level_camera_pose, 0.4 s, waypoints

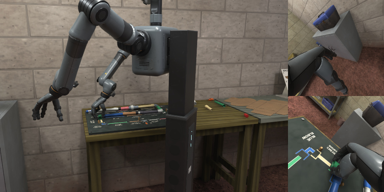R -298 512 1568, 11 99 4, -93 11 -34, 19, tips 17 28 123, 25 64 125, 6 63 125, -14 43 56. L -442 362 1100, 0 100 0, 94 0 -33, 96, tips 17 13 122, 29 -106 123, 6 -107 125, -18 -107 121. Base. Camera 543, 0 23 97, 100 0 0
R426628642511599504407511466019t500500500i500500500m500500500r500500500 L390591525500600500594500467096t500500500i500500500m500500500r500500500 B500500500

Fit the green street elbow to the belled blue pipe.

R426628642510599504407511466025t500496500i500503500m500503500 L390590525500600499594500467096
